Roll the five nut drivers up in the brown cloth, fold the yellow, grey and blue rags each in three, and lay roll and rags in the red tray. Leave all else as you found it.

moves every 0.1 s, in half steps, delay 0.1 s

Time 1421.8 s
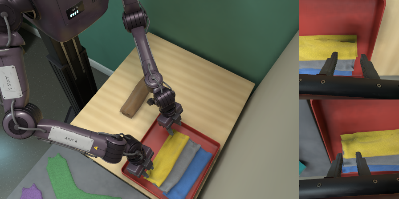C561 R505770317532593483550499587028e409682335 L534770364529594480563497578049e489701458

R496482516500494500500 L496484514502504500500
R498490510 L498492508
R498498504500500500503
hold
hold
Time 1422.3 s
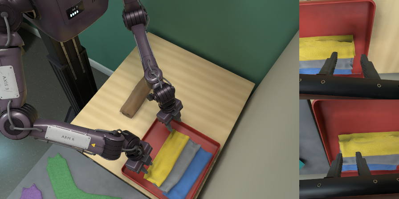C561 R504767320533593484548499588028e406682334 L534767367528594481565496576049e489702462

hold
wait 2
R496498510500494500500 L496498510500506502503
R494498520500488500506 L492498520502512502505
R490496534500482500500 L488498532504516500500
R486496544500478500511 L486498540506520500504
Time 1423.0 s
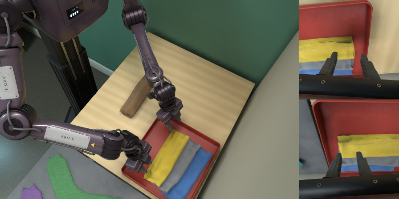C561 R504767322533593485544499590031e405681334 L533767368526594480568496573054e488702464

R482498548498474500500e486492492 L484498546506524502500
R482498550498472500505 L482498550506526502504
R484496552500472500500 L480498550506528502500
R482498552500472500505 L482500550508528502504
R482498552500470500500 L482500548508526502500
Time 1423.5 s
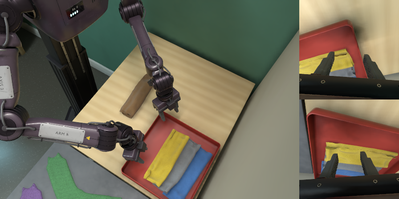C561 R500767333536593492523499597047e400680332 L529767379522596480582493557062e484703475

R482498552500470500505 L482498548506526502503
R482500552500470500500 L480498548506528502500
R482498552500472500506 L480498550508528502504
R482498552500472500500 L480498550508526502500
R482498552500470500505 L482498548506526502504
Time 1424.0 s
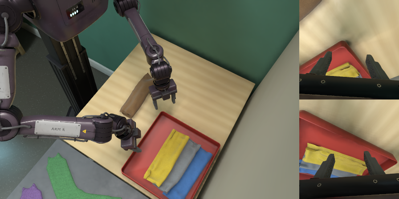C561 R494766348536593503493499600063e397679332 L523767393514597482595492531073e478703485

R484498552500470500500 L482500548508528502500
R484498552500472500505 L480500548508528502503
R482498550500472500500 L480498548506526502500
R480498552502470500505 L480498548506526502504
R482498552500470500500e506496496 L480498550508526502500
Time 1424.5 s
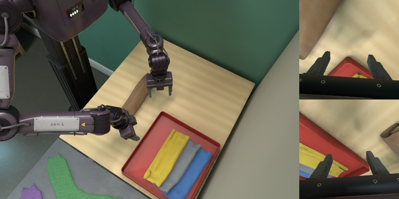C561 R490766362534593513466500594073e396679331 L518766406508599486600492505080e470701492

R484498552500472498505 L482498548508526502504
R484498550500472500500 L482500548508526502500
R482498550500472500506 L480500548508528502504
R482496552500472500500 L480498548506528502500
R480498552500470500505 L480498550506526502503
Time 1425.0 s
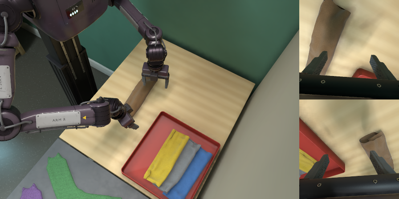C561 R485766375530593522441500581089e397679331 L513766419503600491598495479092e463699497

R482498550500470500500 L480498550508526502500
R482498552500472500504 L480498548508528502504
R484498548500474500500 L482498544506526502500
R484500544500476500500 L484500540506522500500
R488500534500480500500 L486500532504518500500
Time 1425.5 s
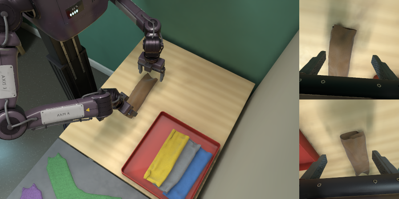C561 R480766389523593529422500562098e401680333 L507766432500600497589498455099e457696501

R490498524500486500500 L490500524504512502500
R494498512 L494500512502506502500
R498498504500498500503
hold
hold
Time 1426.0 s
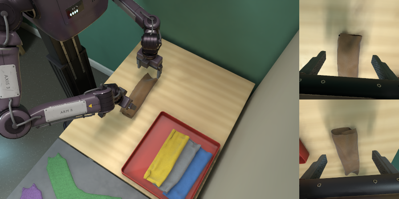C561 R478766394519593531415500553098e403681334 L505766437499600499584500446099e455695504

hold
hold
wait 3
R498500500
R498502500 L498498500
hold
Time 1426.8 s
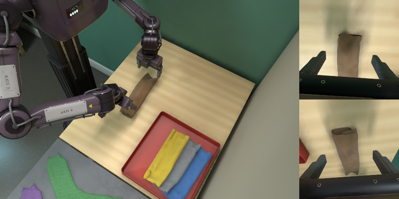C561 R478765394519593531415500553101e403681334 L505766437499600500584500446099e455695503

L498500500
hold
hold
R502502504 L496502496
R506506508 L492506490500498498500
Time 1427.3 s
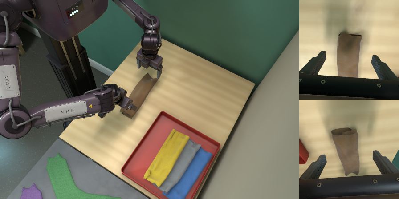C561 R478766394519593531415500553101e403681334 L505766436499600500584500446099e456695503

R510510512500498500500 L488510486
R514514516500496500497 L486514482500496500500
R516518516500496500500 L486518478500496500500
R516520516500496498500 L486520478500496500497
R516520516 L486520482500496500497
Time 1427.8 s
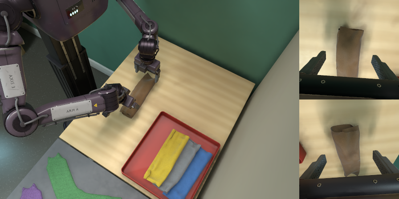C561 R481769397518593532414499551101e407684336 L503769432500600500586500448099e463695506

R512522516500496500500 L486522484500496498500
R510522516 L488524486500496498500
R510524514500498500500 L492524490500496500500
R508524514500498498500 L492524492
R506524514500498498500 L494526494498498500500
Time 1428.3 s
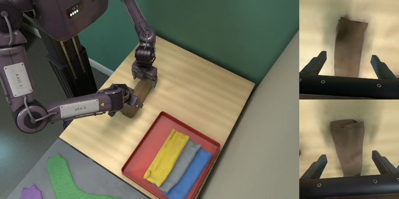C561 R485776401518593533413500549098e412687340 L500776427500600501588500452096e471696506

R504526512 L494528496
R506528510e518506512 L496528496
R504528508 L496528496
R504524506 L496526498
R500518506 L498520498
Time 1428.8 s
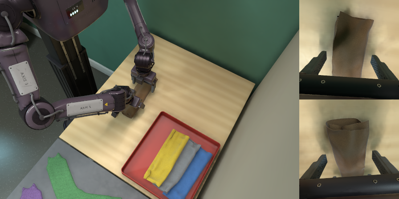C561 R487783404518593533412500548098e416689344 L499784426500600500588500452096e477696505

R500512504 L498514500
R500506502 L498508500
hold
hold
R498500500500500500497 L498498502500500500497
hold
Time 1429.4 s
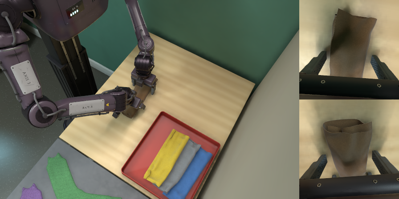C561 R488787405518593533412500548098e417690346 L499787426500600500588500452096e479697505

hold
R498498500500500500497 L498500500500500498497
hold
R498498500500500500497 L498498500500500500497
hold
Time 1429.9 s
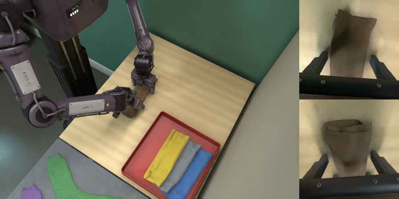C561 R488787405518593533412500548088e417690346 L499787426501600500588499452088e479697505

hold
hold
R498500500500500500497 L500500502500500500497
hold
R498498502500500500497 L498498500500500500497
hold
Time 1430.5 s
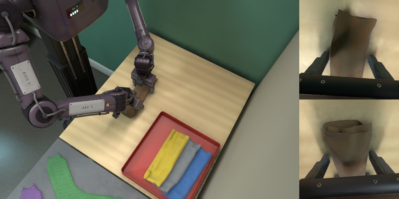C561 R488787405518593533412500548086e417690346 L499787426500600500588500452085e479697505

R498500500500500500497 L498500500500500500497
R498500500
hold
hold
R498498500500500500497 L498498502500500498497
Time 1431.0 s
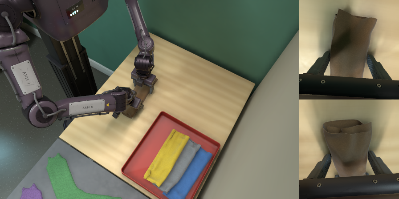C561 R488787405518593533412500548080e417690346 L499787426500600500588500452079e479697505

hold
R500500500500500498497 L498498500500500500497
hold
R498500500500500500497 L498500500500500500497
hold
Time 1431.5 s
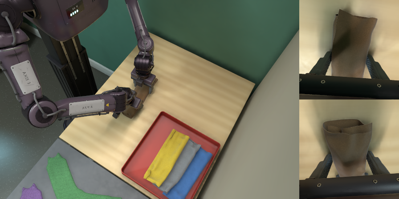C561 R488787405518593533412500548070e417690346 L499787426501600500588500452070e479697505

R498498502500500500497 L500498502500500500497
hold
L498500500
hold
R498498500500500500497 L498498500500500500497
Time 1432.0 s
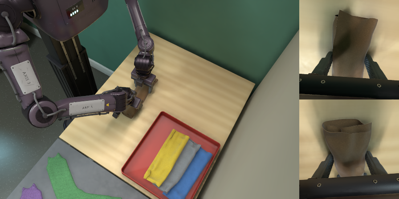C561 R488787405518593533412500548068e417690346 L499787426500600500588500452067e479697505

R498498500500500500508
hold
R498500500
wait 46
R498498500500500500497 L498500500500500500497
hold
hold
